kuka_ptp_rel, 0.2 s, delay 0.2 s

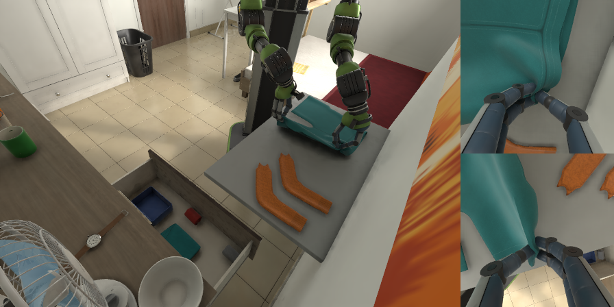R joints -17 19 75 35 -101 62, 561 -15 926, 21 6 -98, 70 -70 11, 0, tips 0 -11 144, 12 4 147, -12 3 146. L joints -6 25 63 -36 -66 -110, 669 216 908, 6 -3 -100, 60 80 2, 0, tips 0 5 144, 12 -10 146, -12 -9 147. Torso joints 766. Base. Camera 1318 -200 1487, -68 -1 -73, -8 99 7

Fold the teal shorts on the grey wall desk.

R: PTP_REL {A1 -1.26, A2 -2.64, A3 5.20, A4 0.22, A5 1.20, A6 2.50}
L: PTP_REL {A1 0.59, A2 -1.73, A3 3.87, A4 0.69, A5 -1.01, A6 -1.56}
